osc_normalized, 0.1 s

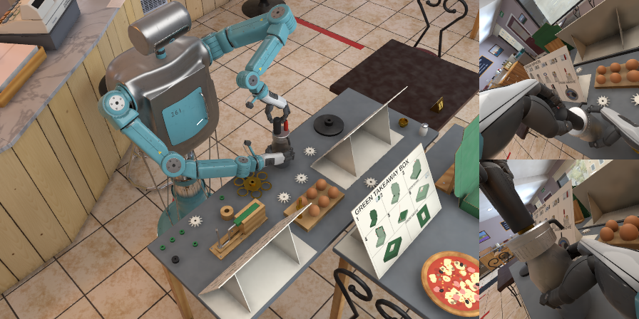R 400 258 86, -40 85 -35, 90 43 0, 71, tips 15 3 125, 21 89 125, 4 91 125. L 395 241 260, 0 0 -100, -67 -74 0, 24, tips 16 -26 125, 22 -66 126, 4 -64 125. Base. Camera 1312 -735 1486, -52 43 -73, 70 71 -7

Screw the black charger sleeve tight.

[0.000, 0.000, 0.000, 0.000, 0.000, 0.000, -0.18, 0.000, 0.000, 0.000, 0.000, 0.000, 0.000, 0.000, 0.000, 0.000, 0.000, 0.000, 0.000, -0.004, -0.012, -0.116, 0.81, 0.000, 0.000, -0.006, 0.000, 0.000, 0.000, 0.000, 0.000, 0.000, 0.000, 0.000, 0.000]
